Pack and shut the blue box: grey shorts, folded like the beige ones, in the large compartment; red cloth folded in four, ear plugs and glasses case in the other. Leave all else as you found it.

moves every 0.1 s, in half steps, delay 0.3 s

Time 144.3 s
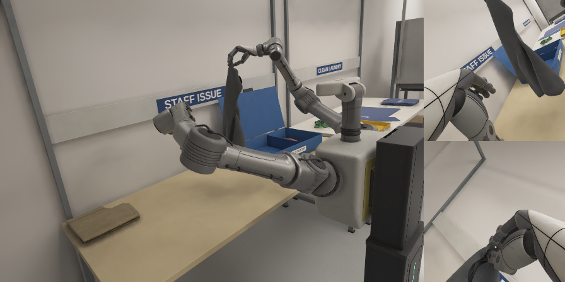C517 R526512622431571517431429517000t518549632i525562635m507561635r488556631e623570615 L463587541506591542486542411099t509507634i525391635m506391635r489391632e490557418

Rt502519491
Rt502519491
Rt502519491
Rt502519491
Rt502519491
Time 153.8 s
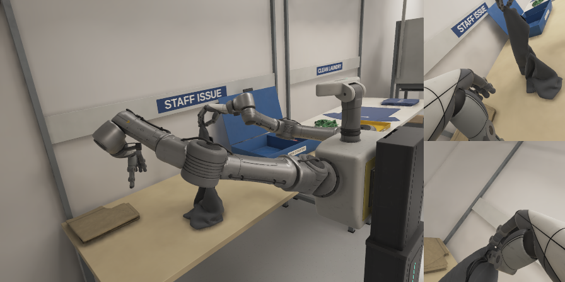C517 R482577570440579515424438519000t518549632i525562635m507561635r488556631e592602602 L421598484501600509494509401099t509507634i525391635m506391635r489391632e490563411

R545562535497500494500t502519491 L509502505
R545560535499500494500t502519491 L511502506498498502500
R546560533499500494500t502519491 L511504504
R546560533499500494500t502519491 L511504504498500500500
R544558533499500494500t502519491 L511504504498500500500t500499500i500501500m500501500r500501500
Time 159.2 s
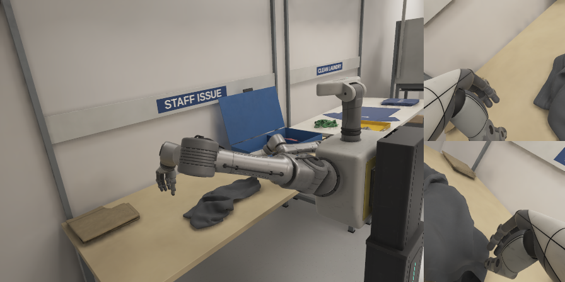C517 R543666620477597506406476523013t516536635i525565635m506565635r488565631e666637620 L440635524500600499556499417046t514480634i525419636m506418635r489418632e486563421

Ri500503500 L511512514500490502500t500494499i500505499m500502500r500502500
R504496499t499496500i500504500m500504500r500504500 L511514516500490502500t500498500i500502500m501500500
R506496499 L511516516500490500500t500501500
R506496499498500498500t499497500i500503500m500503500r500503500 L509518517500492500500t500501500m500501500
R506496501 L511518518500492500500t500501500m499500500r500501500
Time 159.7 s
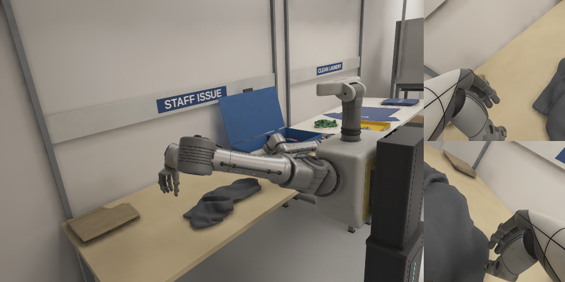C517 R543665620478597506405478523020t516533634i525568635m506569635r488569631e666636620 L442639527501600500562500422043t514479634i525420636m506419635r489419632e484563425

R508492501500502498500t499497500i500503500m500503500r500503500 L512520520500490500500t500499500i500501499
R512486500500504498500 L512522522500488500500t500501500
R518474499499504496500t499497500i500503500m500503500r500503500 L514526524500486502500t500499500i500501500r500501500
R524460496499504496500 L515528526502486502500t500495500i500503500m500502500
R530444495499504496500t500497500i500503500m500503500r500503500 L515530526502486500500t500499500i500500501m501501500e489508544
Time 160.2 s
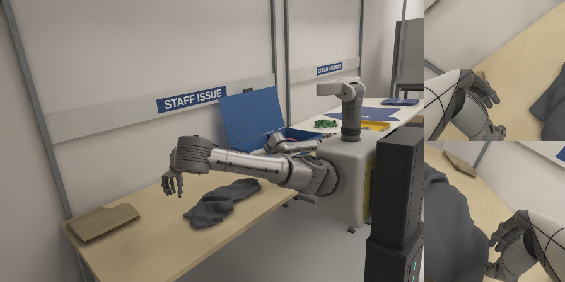C517 R544664620480598505405479524029t515528634i525573635m506573635r488574631e666635621 L445644533500600500570499428040t514477634i525422636m506420635r489421632e482565431

R538432496499504496500t500498500 L515532526500486500500t500498500i500501500r500501500
R544422495499504496500t500497500i500503500m500503500r500503500 L515532528500486500500t500494499i500503499m500502500
R548412494497504496500t500499500i500501500 L515534528500486500500t500501500i500501500m499500500
R550406493497504496500t499497500i500503500m500503500r500503500 L517536530500486502500t500501500i500499500m500503500r500501500
R551402491499504496500t500499500i500502500m500502500 L517538530500486502500m501500500
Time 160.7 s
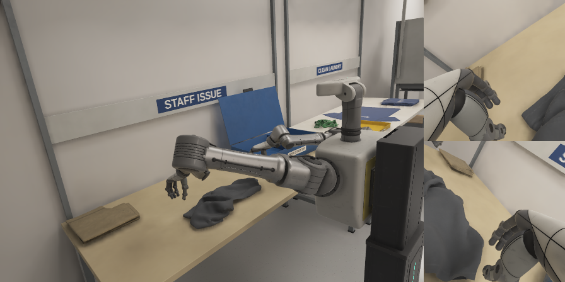C517 R551653620483598505406482528037t514524634i525578635m506577635r488578631e670626623 L448652540500600500578500438037t514475634i525424636m507421635r489422632e479567441

R545414492499504496500t499496500i500503500m500503500r500503500 L515532526500488500500i500499500m501500500
R535432494t499494500i500505500m500505500r500505500 L511524518500492500500t500496500i500503500m499500500
R524456496t499492500i500508500m500508500r500507500 L508514511502494500500t500500501i500501500m499502500
Rt499494500i500506500m500506500 Lt500497500i500501500m500501500
L502500500t500502500i500498500m500501500
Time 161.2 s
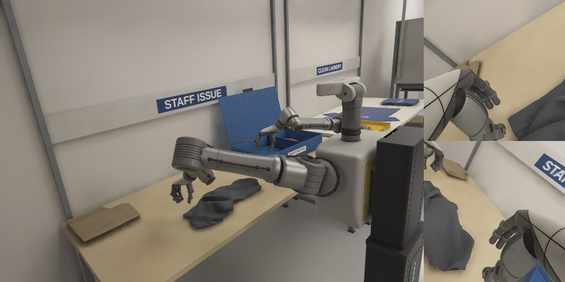C517 R564630618486599505406485531044t514521634i525581635m506581635r488582631e679609624 L451662548500600499586500448035t515474634i525424635m507422635r489423632e476572453

R500500498500500498500 Li500499500
hold
R502498500
hold
L500498498
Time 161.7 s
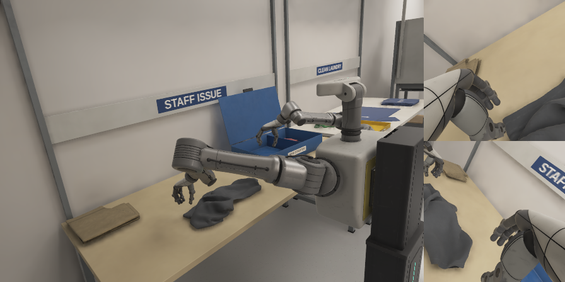C517 R566625618487599505406486532059t512513634i525588635m506589635r488589631e681605623 L452664549500600500587500451033t515473634i525425635m506424635r489423632e476573456

L497498496
hold
hold
hold
L500514500498502500500e499504516
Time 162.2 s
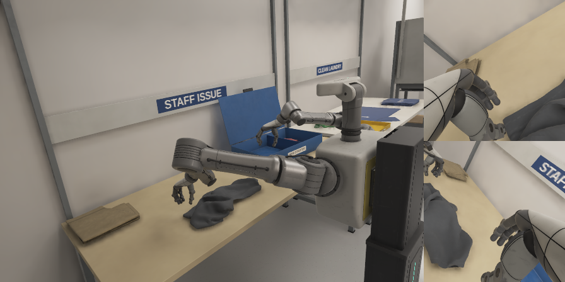C517 R566624618487599505406486532059t512513634i525588635m506589635r488589631e681605623 L452664549500600500587500450034t514474634i525425635m506424635r489423632e476573455

L497530505498502498500e496514525
L493546509497504494500e495522529
L493554509497506492500e495528529
L495550507497506494500e495530529
L498540502497504496500e496526523
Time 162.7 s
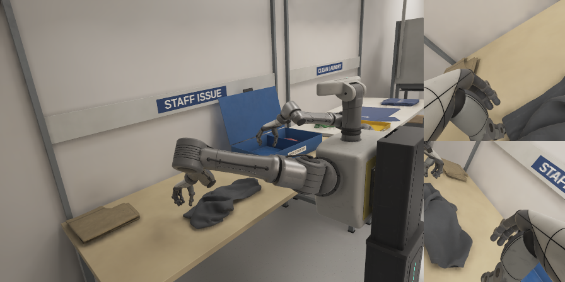C517 R567624618487599505406486532059t512513634i525588635m506589635r488589631e681605623 L451667549501600499587499450034t514474634i525425635m506424635r489423632e475574457

L500530500e497522517
L502526498
L502522498
L500516498
L500510500
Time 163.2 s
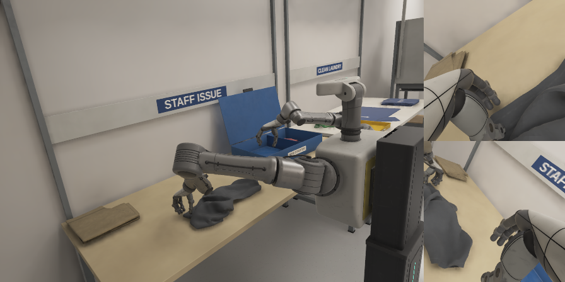C517 R566625618487599505406486532059t512513634i525588635m506589635r488589631e681605623 L450680551506600496584493447034t514474634i525425635m506424635r489423632e474580463

hold
hold
hold
L502502498r500503500
Lt500493499i500502500m500501500r500506500
